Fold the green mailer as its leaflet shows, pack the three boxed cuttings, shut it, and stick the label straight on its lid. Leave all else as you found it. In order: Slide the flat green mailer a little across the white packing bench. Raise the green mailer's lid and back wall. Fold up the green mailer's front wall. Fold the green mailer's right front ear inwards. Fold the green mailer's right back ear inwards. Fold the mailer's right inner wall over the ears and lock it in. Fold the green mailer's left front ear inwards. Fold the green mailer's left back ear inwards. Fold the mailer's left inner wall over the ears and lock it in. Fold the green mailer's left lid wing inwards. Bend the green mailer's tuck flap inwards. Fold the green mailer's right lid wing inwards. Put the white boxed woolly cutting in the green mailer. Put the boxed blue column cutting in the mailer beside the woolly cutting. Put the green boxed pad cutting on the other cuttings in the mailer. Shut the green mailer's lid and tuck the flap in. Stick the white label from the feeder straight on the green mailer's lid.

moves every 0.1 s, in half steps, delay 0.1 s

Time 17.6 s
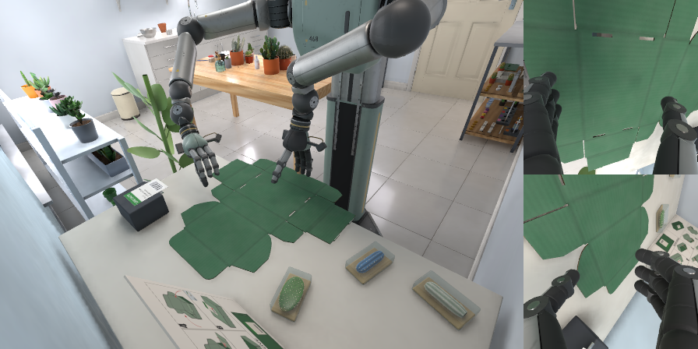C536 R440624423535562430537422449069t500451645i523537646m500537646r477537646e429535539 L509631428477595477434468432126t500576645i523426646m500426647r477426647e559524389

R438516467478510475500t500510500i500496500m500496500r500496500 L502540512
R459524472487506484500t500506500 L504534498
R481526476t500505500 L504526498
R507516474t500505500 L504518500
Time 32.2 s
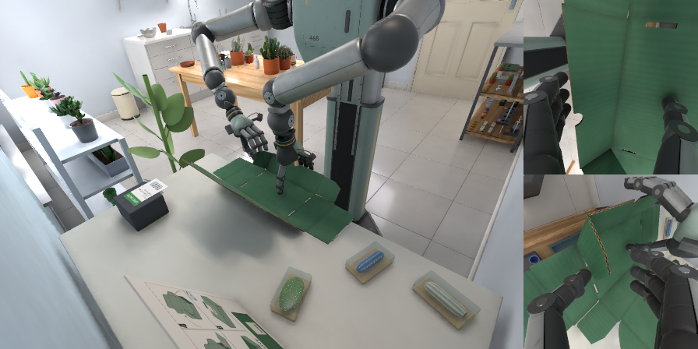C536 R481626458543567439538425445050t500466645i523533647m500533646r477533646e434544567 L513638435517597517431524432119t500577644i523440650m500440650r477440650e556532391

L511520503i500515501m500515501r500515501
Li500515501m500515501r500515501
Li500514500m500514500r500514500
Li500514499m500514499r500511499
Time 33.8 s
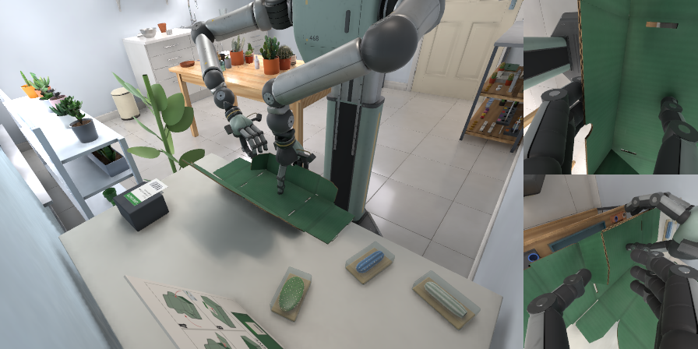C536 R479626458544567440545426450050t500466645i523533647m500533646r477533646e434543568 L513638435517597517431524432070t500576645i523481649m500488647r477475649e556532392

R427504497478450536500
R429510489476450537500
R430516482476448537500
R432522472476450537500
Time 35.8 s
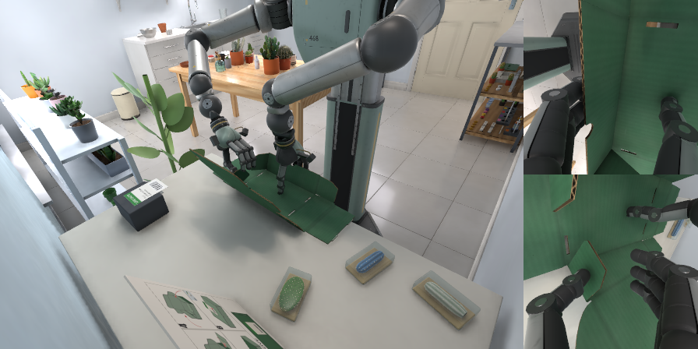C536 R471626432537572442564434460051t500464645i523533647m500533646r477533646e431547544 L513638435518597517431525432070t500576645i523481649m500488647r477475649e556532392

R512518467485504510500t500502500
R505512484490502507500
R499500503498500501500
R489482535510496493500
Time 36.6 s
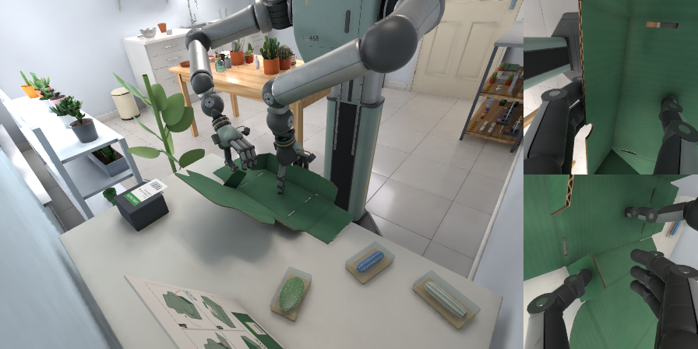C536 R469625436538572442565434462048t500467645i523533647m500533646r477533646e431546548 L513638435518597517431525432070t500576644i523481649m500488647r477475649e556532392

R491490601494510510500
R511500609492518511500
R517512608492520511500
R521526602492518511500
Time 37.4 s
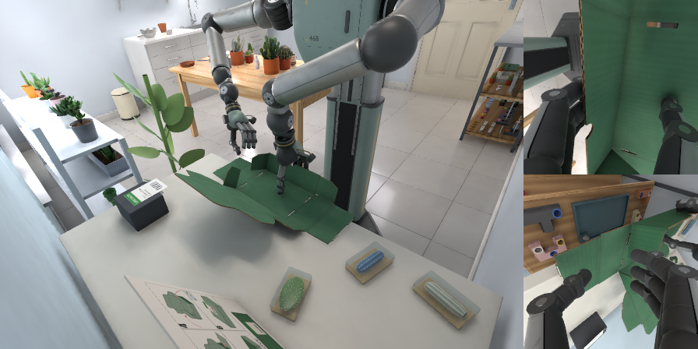C536 R468632479516569429566439456049t500466645i523533647m500533646r477533646e443538590 L513638435518597517431525432070t500576644i523481649m500488647r477475649e556532392

R512578572492520511500
R506588560490520512500
R496594545490520512500e497578463
R479592515490520512500
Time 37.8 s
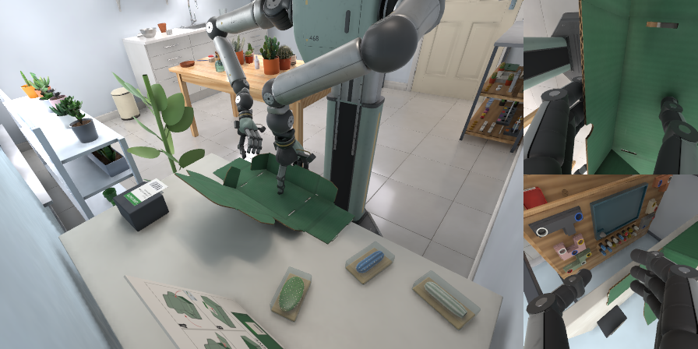C536 R471650495500565424564442450049t500466645i523533647m500533646r477533646e445544592 L513638435518597517431525432070t500576644i523481649m500488647r477475649e556532392

R465584489492520511500
R477550485495512507500
hold
R501500497
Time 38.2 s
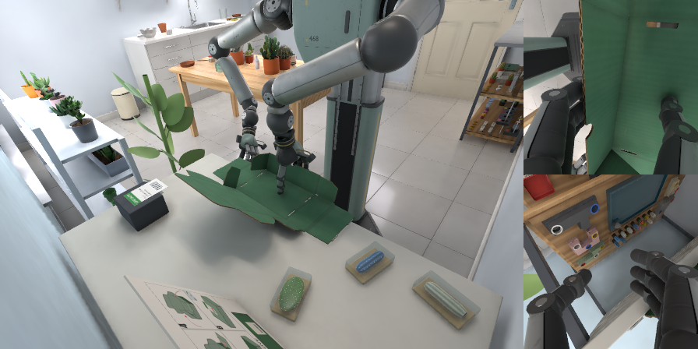C536 R465666496487560421562443446049t500466645i523533647m500533646r477533646e446561583 L513638435518597517431525432070t500576645i523481649m500488647r477475649e556532392

hold
Lm500509496r500503498
Lm500513495
hold
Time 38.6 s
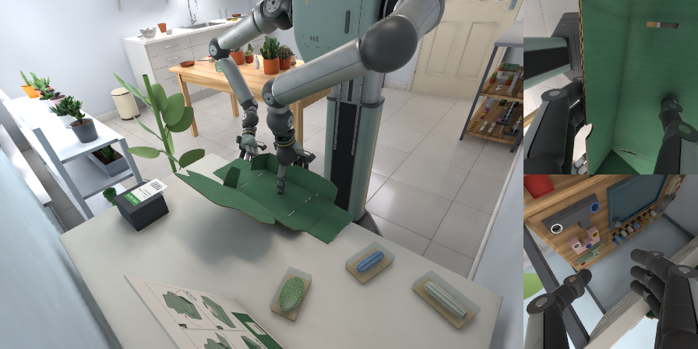C536 R465666496486560421562443446049t500466645i523533647m500533646r477533646e446561582 L513638436518597517431525432069t500576644i523481649m500489647r477476648e556532392

hold
hold
hold
hold
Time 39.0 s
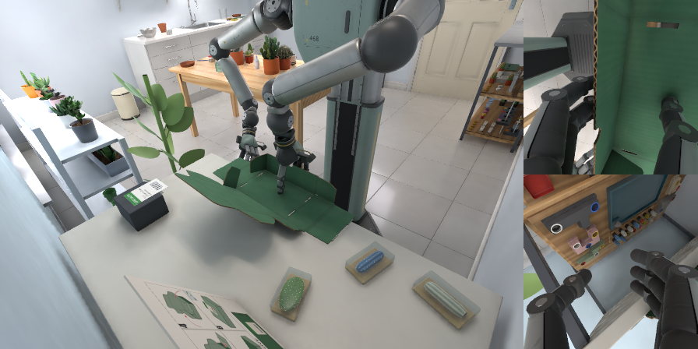C536 R465666496486560421562443446049t500466645i523533647m500533646r477533646e446561582 L513638436518597517431525432064t500576644i523481649m500494645r477478647e556532392

hold
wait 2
R476496476t500496500i500504500m500504500r500504500 L510520502
R457490455t500492500i500507500m500507500r500507500
R467480463t500491500i500508500m500508500r500508500
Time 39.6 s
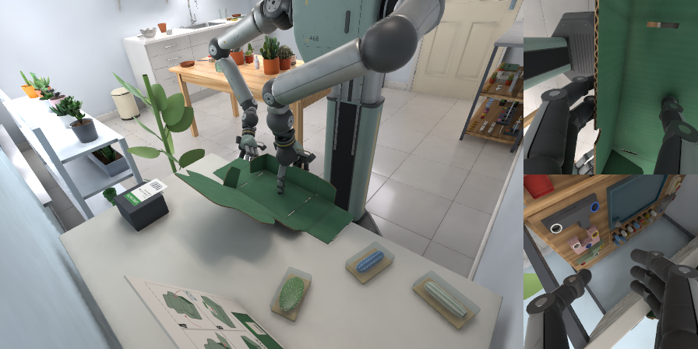C536 R463666494486559421562443446050t500465645i523534647m500534647r477534647e446561582 L513638436518597517431525432064t500576644i523481649m500495645r477478647e556532392

R489470488i500506500m500506500r500506500
R497446504 L511520503
R496424506502500499500
R497414499504496495500
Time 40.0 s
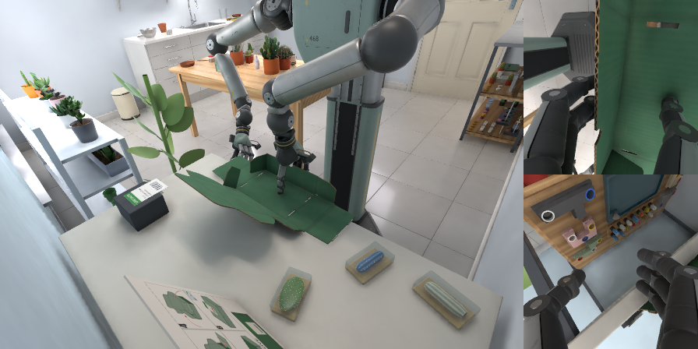C536 R459659490486560421562443446066t500458645i523541647m500541647r477541647e444555584 L514638436518597517431525432064t500576644i523481649m500495645r477478647e556532392

R501414488505492493500r500501500 L510520502
R506424481504492494500
R512440476500492496500r500502500
R512452458492480497500
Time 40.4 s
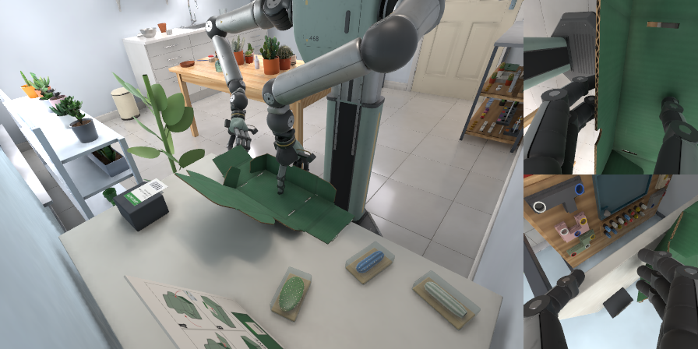C536 R459641488491563423562443447067t500457645i523542647m500542647r477541647e445541593 L514638436518597517431525432063t500577644i523481649m500495645r477478647e556532392

R510458441487464497500
R509460430485454497500r500502500
R508462428487454497500
R502464434498462505500e476502463
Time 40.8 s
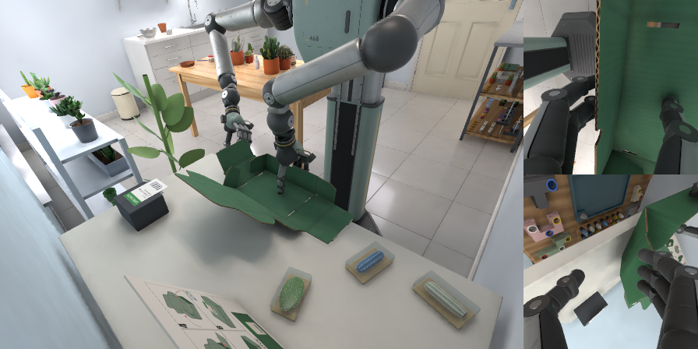C536 R461631477511556418571438467067t500457645i523542647m500542647r477542646e444539591 L514638436518597517431525432063t500577644i523481649m500495645r477478647e556532392

R496468439512472514500e474500455
R491468439517476520500e471496448
R490472442515476517500e471498443
R486484442501472497500
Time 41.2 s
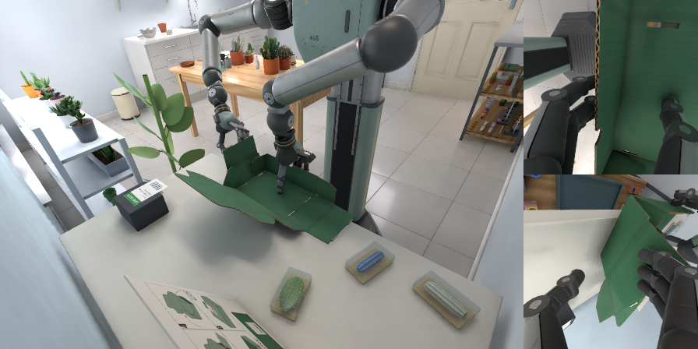C536 R461624464526562426582445483067t500457645i523542647m500542647r477542646e438539582 L514638436517597517431525432063t500577644i523481649m500495645r477478647e556532392

R484496443487468475500
R481502445481466467500
R479506446479466468500
R477518442484462477500r500500501
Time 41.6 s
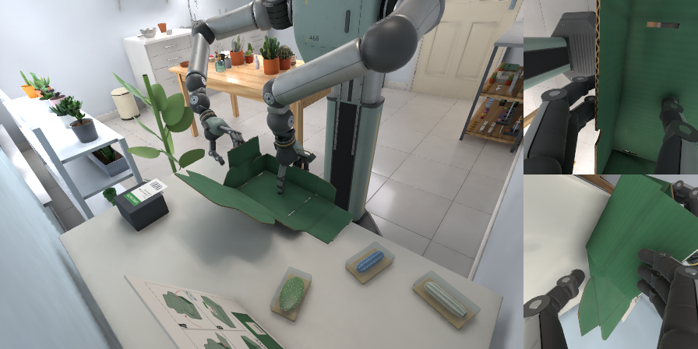C536 R458622451550552431576436506067t500457645i523542647m500542647r477542646e433543567 L514638436518597517431525432063t500577644i523481649m500495645r477478647e556532392

R475530439488458486500
R480534439492458493500r500499500
R491534448494462496500
R508526455494466496500
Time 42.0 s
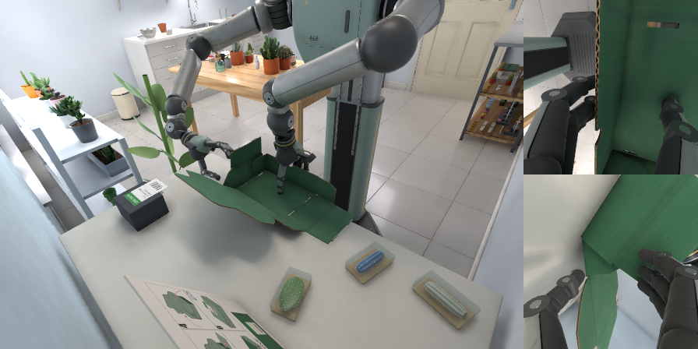C536 R453627439575538445561428534067t500457645i523542647m500542647r477543647e432551538 L514638436518597517431525432063t500577644i523481649m500495645r477478647e556532392

R525514462494472496500
R535498468499480494500
R536486479510494488500
R537478492515512486500
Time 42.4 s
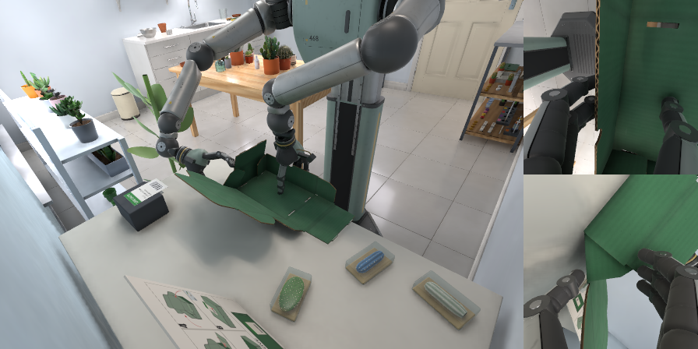C536 R457630431587532461548427549067t500457645i523542647m500542646r477542647e438554515 L514638436517597517431525432063t500577644i523481649m500495645r477478647e556532392

R541476506511534487500
R545480517503548492500
R547486525489552497500
R544496520480544506500e513536630
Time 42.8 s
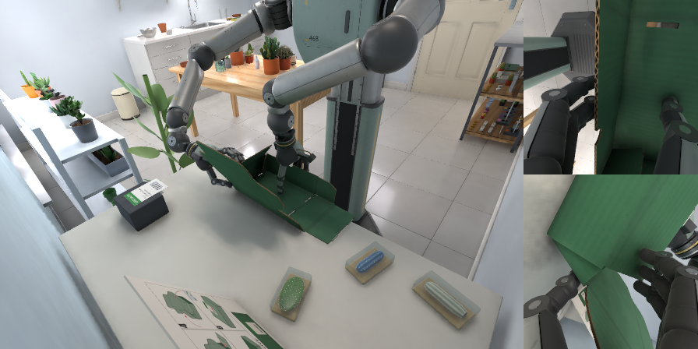C536 R464625431580527446549420534069t500455645i523543646m500542646r477539646e435558533 L514638436517597517431524432063t500576644i523481649m500495645r477478647e556532391

R534508509481528516500t500503501
R525516501487514523500
R520522499492506529500t500504501
R513522504501504533500i500498500
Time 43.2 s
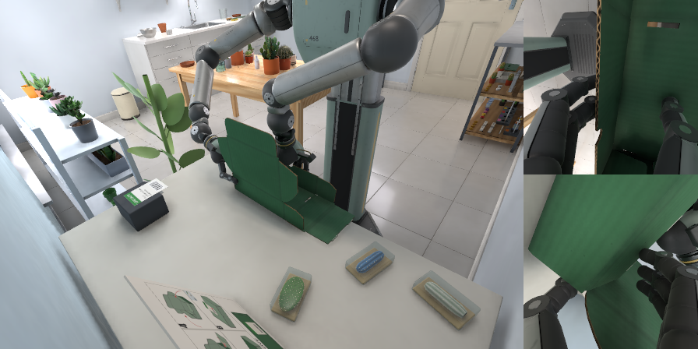C536 R470626433563525427564430532070t500455645i523543646m500542646r477542647e437563551 L514638436517597517431525432063t500577644i523481649m500495645r477478647e556532392

R501516511513512538500t500503500i500498501
R496510513517516534500
R497506511
R499504507505504504500i500497500
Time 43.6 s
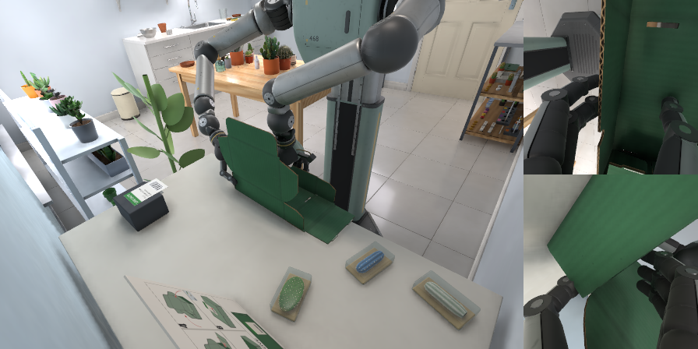C536 R470629433550544425581447523068t500457645i523544647m500542646r477542647e435559555 L514638436517597517431525432062t500576644i523481649m500496644r477478647e556532392

hold
hold
R500504504503506505500t500501499i500498499
R495506503512530514500t500500499i500500499m500496500r500496500
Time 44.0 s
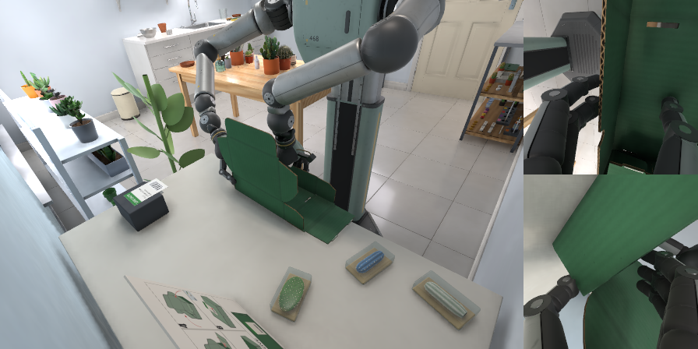C536 R470629433548545425582448522068t500456645i523544647m500542646r477542647e435558555 L514638436517597517431525432062t500576644i523481649m500496644r477478647e556532392

R488508502521556523500m500495500r500495500
R488506504524562524500t500499500i500499500m500495500r500495500
R501506511524548512500i500499501m500495500r500495500
R512508514524532503500m500495500r500495500
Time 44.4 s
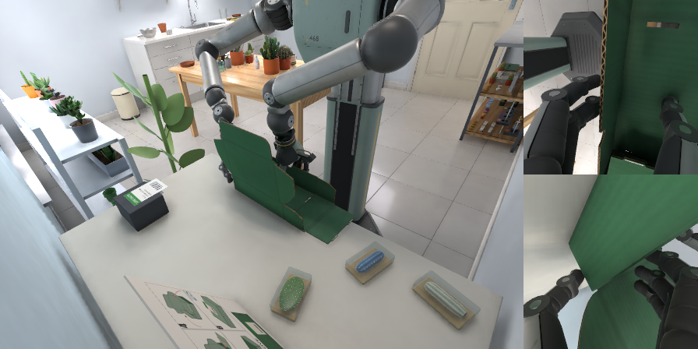C536 R467630434517559421590458488064t500456645i523549646m500538646r477538647e436559559 L514638436517597517431524432062t500577644i523481649m500497644r477478647e556532392

R516510514524522499500m500495500r500495500
R517510511523518497500i500499500m500495500r500495500
R514510509521516498500m500495500r500495500
R512510510521516498500i500499500m500495500r500495500
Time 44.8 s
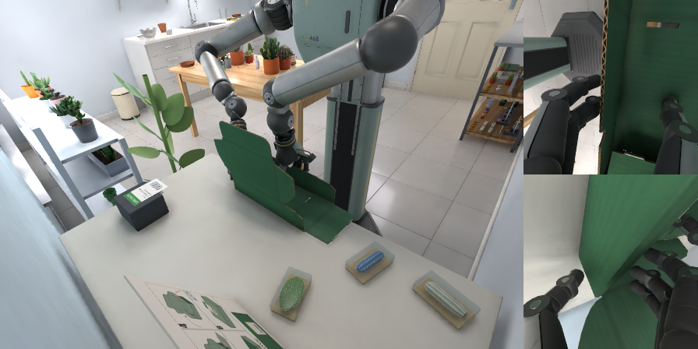C536 R470632436504572430585461465059t500456645i523549647m500532647r477532647e436559554 L514638436517597517431525432062t500576644i523481649m500497644r477478647e556532392

R509508509524520499500m500499500r500495500e495496446
R508508507524524499500m500500499r500495500e497498437
R508512507525526501500m500500499r500495500e501504428
R508516507525526501500m500499500r500495500
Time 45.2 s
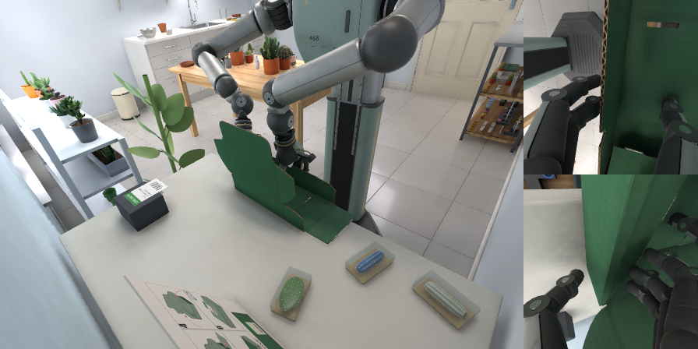C536 R472634438496582443578467446058t500456645i523548646m500532646r477526647e435559544 L514638436518597517431525432062t500576644i523481649m500497644r477478647e556532392

R505516506524522499500i500501500m500500501r500495500
R505516509524514499500t500507500i500497500m500498500r500497499
R505518511524506499500
R504516512523496497500i500496500m500497500r500497499
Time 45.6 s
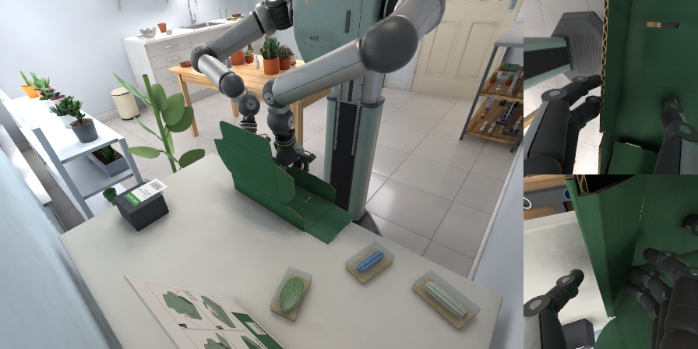C536 R473637440489590459568477430058t500457645i523548647m500532647r477523647e436560529 L514638436517597517430525432062t500576644i523481649m500497644r477478647e556532392

R502510512522488495500t500505499i500496500m500497500r500495499
R501506511521484493500t500506499i500495500m500496500r500493499
R503502510520482492500t500506499i500495500m500496499r500492499e497470468
R503500510519488493500t500507499i500495500m500495499r500491499e494462467
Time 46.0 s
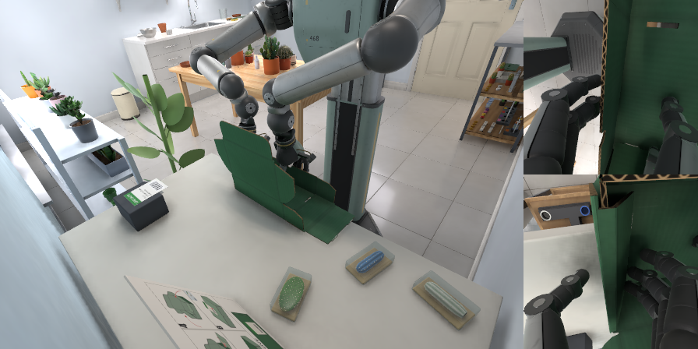C536 R474640443494596473572486432047t500464644i523543646m500529646r477523646e437559522 L514638436517597517430525432062t500576644i523481649m500497644r477478647e556532392

R499498507513498495500t500507500i500495500m500495500r500491499e498472474
R501498506510504497500t500507499i500494499m500494499r500491498
R501498506508508498500t500508499i500494500m500494500r500490498e499484485
R500498509505508497500t500508498i500494499m500494499r500488497
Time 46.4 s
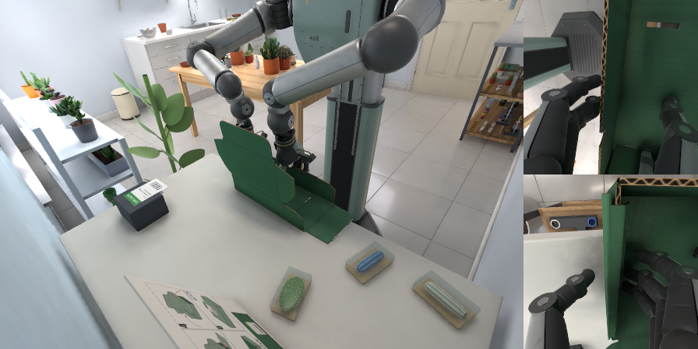C536 R474639444499599483574490434034t500471644i523537646m500523646r477519647e437553517 L514638436517597517430525433062t500576644i523481649m500497644r477478647e556532392

R500498509505508497500t500508499i500494500m500493499r500486497e500482487
R498500510506508499500t500507498i500494499m500492498r500485496e500484487
Rt500507499i500494500m500491499r500483496e501492493
R497502508502502499500t500507498i500495499m500490498r500482495
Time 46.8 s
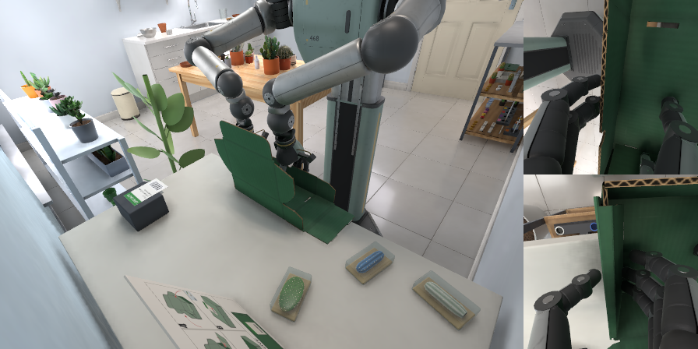C536 R475639445499599487570491429023t500480642i523530646m500520646r477519648e437549513 L514638436517597517430525433062t500576644i523481649m500497644r477478647e556532392

Ri500496500r500482495
Rt500505498m500491497r500482494
Rt500506498i500498500m500490497
R496504509498502496500i500498500r500482494
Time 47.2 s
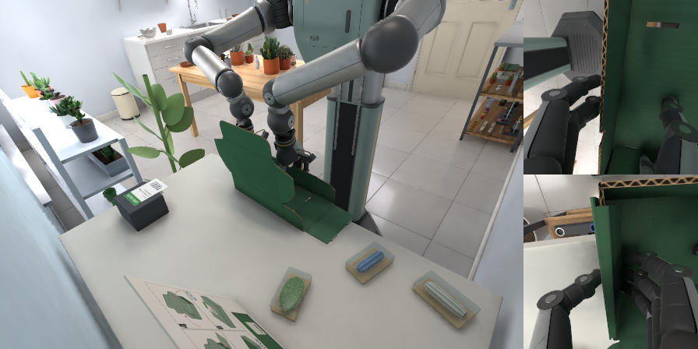C536 R475638445500599487570491429018t500483641i523525645m500518646r477517649e437549513 L514638436517597517430525433062t500576644i523481649m500497644r477478647e556532392

R493504513488502486500t500507498m500490497r500481494
R491502514484500481500t500508497i500498499r500481493
R493502513490500489500t500511496i500495499m500486496r500477492
R495500507496502497500t500511497i500494499m500485496r500476492
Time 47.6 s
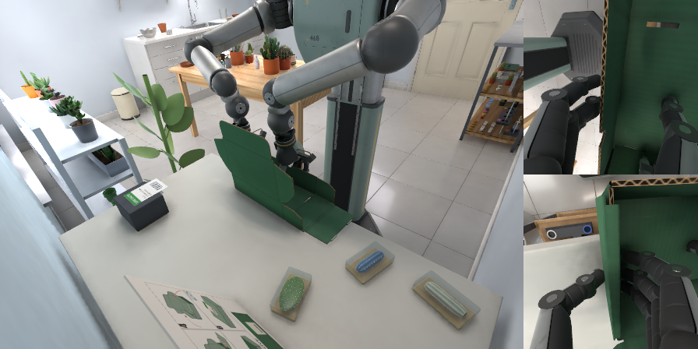C536 R474639446508598480569480430015t500485641i523523645m500518646r477516649e434550522 L513638436517597518430525433061t500576644i523481649m500497644r477478647e555532392

Rt500511496i500494499m500484495r500476491
Rt500512495i500495499m500485495r500477491
Rt500513495i500496499r500479492
Rt500513495i500496499m500489496
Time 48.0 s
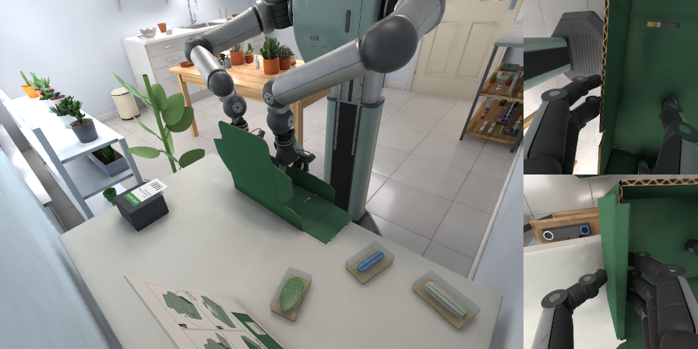C536 R474639446509597479569478431004t500488641i523516644m500510645r477509648e434550525 L513638436517597518430525433061t500576644i523481649m500497644r477478647e555532392

Rm500488496r500481493
Rt500513494r500480492
R497502504491502491500
R496502506481502481500
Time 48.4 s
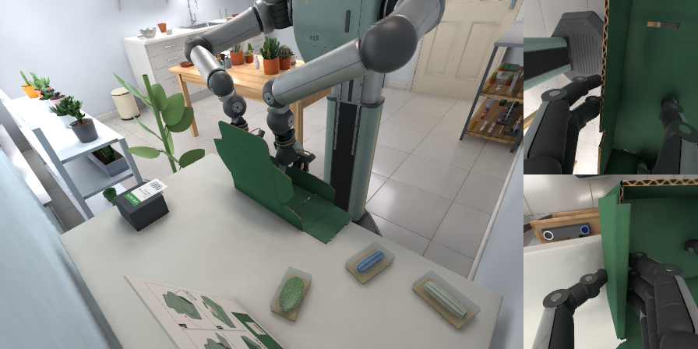C536 R474638446509597479569478431004t500489642i523513643m500510646r477509649e434550525 L513638436517597517430525433061t500576644i523481649m500497644r477478647e555532392

R495500507483502484500
hold
hold
R500506500508502507500
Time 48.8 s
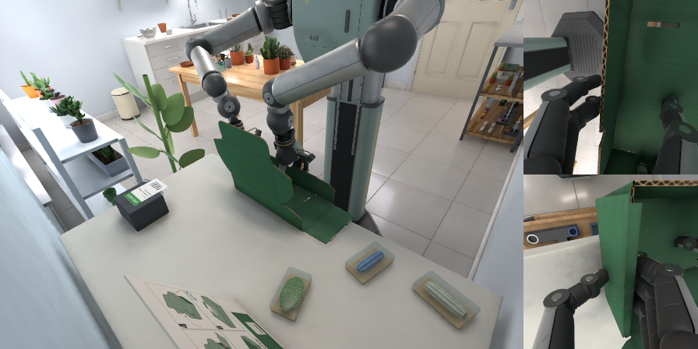C536 R474639447519593469566465434003t500490641i523514643m500511647r477509650e433552535 L513638436517597517430525433061t500576644i523481649m500497644r477478647e556532392

R500512500514502515500
R500516500518502518500t500511495m500486494r500479490
R500522500520502517500
R500526500520502517500
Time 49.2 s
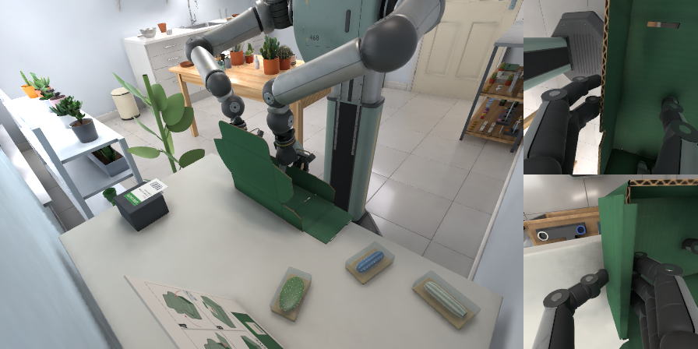C536 R474639446511597476569476431003t500490641i523513643m500510647r477509650e434551527 L513638436517597517430525433062t500576644i523481649m500497644r477478647e555532392

R498530501520502517500
R499530503513502511500
R497526504
hold
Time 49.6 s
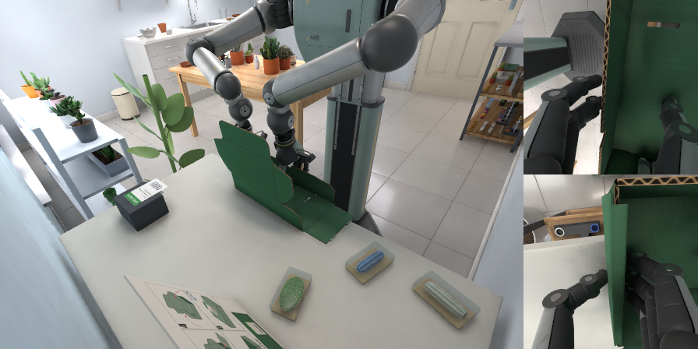C536 R474640446500599487571490430003t500490640i523513643m500510646r477509649e437551516 L513638436517597518430525433061t500576644i523481649m500497644r477478647e555532392

hold
R498510501m500489496r500483493e503494487 L511520499509500486500
R500500500504504500500t500505498m500495498r500491497e499482485 L512522498509502486500
R499496498t500500499i500501500m500499500r500499500e500482487
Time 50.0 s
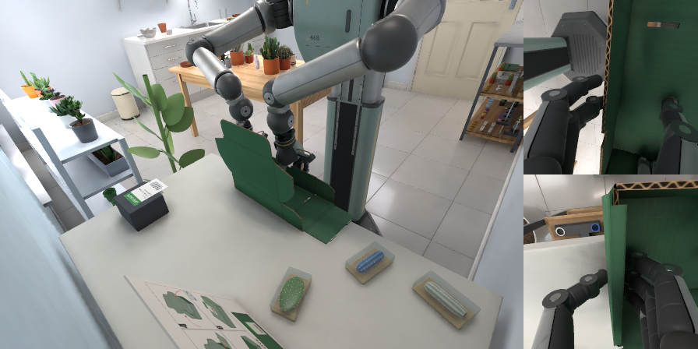C536 R474640446500599487571491430003t500489641i523513643m500510647r477509649e436550515 L513638436518597517430525433061t500576644i523481649m500498644r477478647e555532392

R499490498t500500499m500501500r500500499e500478487
R499468498504502500500t500500499r500500499e498456479 L513522500510500488500
R499446498507502501500t500500499i500502500m500500499r500500499e497432472
R500436500509502500500t500498500i500502500m500501499r500500499e499416471
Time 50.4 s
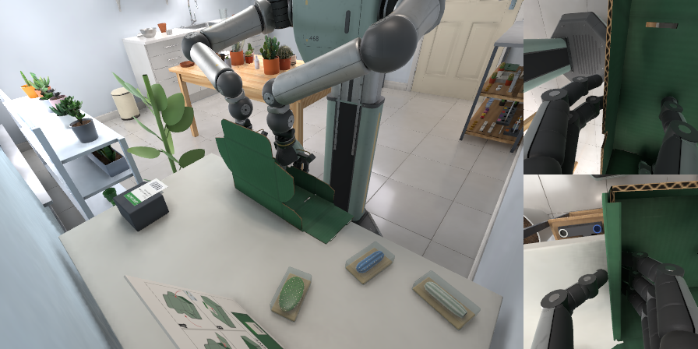C536 R474637446500599490570493429007t500488640i523514643m500513647r477512650e436544511 L513638436517597517429524434060t500576644i523481649m500498644r477478647e556532392

R498440505511502499500t500493502i500506501m500505499r500503499e502418474
R487450514511502499500t500491503i500507502m500509499r500505497e503430487 Le491520509
R481462519511502499500t500491503i500506502m500509499r500507497e499444498 Le488520508
R487488514t500494503i500504502m500504500r500508496e502472499
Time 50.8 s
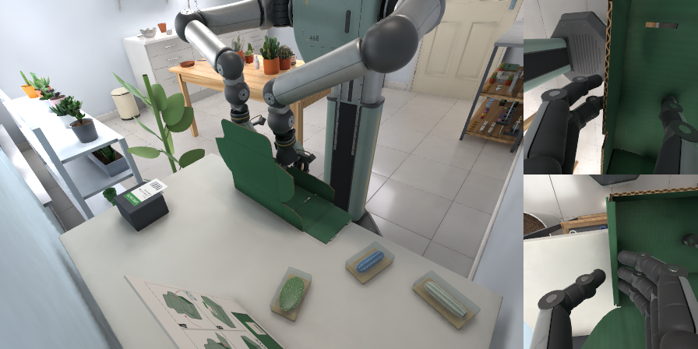C536 R472625447500600497569498427017t500483642i523519644m500518646r477517649e436526507 L514638436517597517429524434060t500576644i523481649m500498644r477478647e556532392

R497512504i500501501r500505499e501504497
R500520500t500499501m500499500r500501500
R502520499i500498501r500499501
R501514502501500502500m500500501
